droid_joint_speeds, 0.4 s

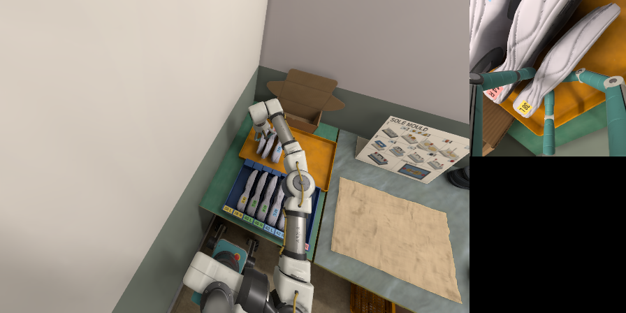R joints 110 -7 -93 32 -101 88 119, 797 86 71, 27 -16 -95, -15 97 -20, 29, tips 0 -26 198, 15 13 197, -13 11 197. Torso joints 187. Base. Camera 229 24 903, 40 18 -90, 41 -91 0

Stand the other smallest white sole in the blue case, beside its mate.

[0.02, -0.01, 0.01, -0.02, 0.01, 0.02, -0.01, 0.95, 0.000, 0.013, -0.002, 0.006, -0.008, 0.004, 0.001, -0.003, 0.002, 0.000, 0.000, 0.000, 0.000]
